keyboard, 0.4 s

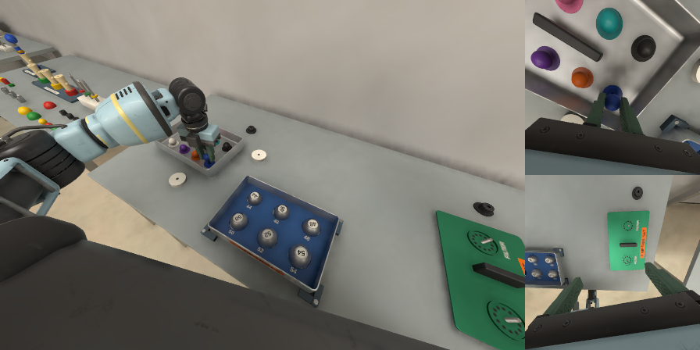R 461 137 105, 0 100 0, 97 0 -25, 110. L -188 424 424, -1 100 -1, 97 0 -26, 26. Base. Camera 1288, 0 78 63, 100 0 0

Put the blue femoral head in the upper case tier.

L> f16 x25
